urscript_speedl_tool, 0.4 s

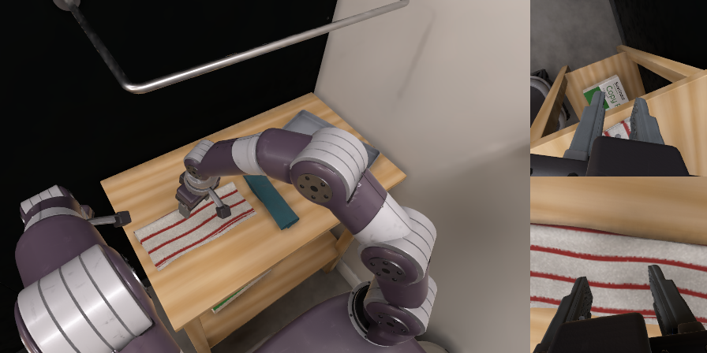R -122 709 431, -20 97 15, 60 0 80, 60. L -328 664 291, -18 97 19, -10 -21 97, 29. Base. Camera 785, 7 80 60, 100 -8 0

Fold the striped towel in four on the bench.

speedl(in_tool([-0.040, -0.016, 0.072, -0.13, -0.07, 0.57]), a=5) # right
rq_move(92) # right
speedl(in_tool([0.001, -0.001, 0.000, 0.00, 0.00, 0.00]), a=5) # left
rq_move(176) # left
set_base([0.000, 0.000, 0.000])
